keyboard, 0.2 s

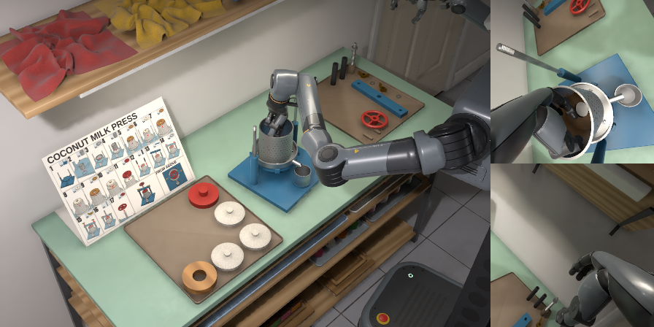R 537 1075 1811, -28 94 20, -76 -35 55, 66, tips 17 5 123, 27 88 125, 6 88 125, -13 40 66. L 81 1302 1432, -36 83 -44, -24 -53 -81, 18, tips 17 -22 123, 25 -68 125, 6 -45 64, -14 -42 56. Base. Camera 2236, 0 70 71, 100 0 0

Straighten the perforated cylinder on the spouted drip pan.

L> z15 thumb -1 6 1 index 0 -1 0
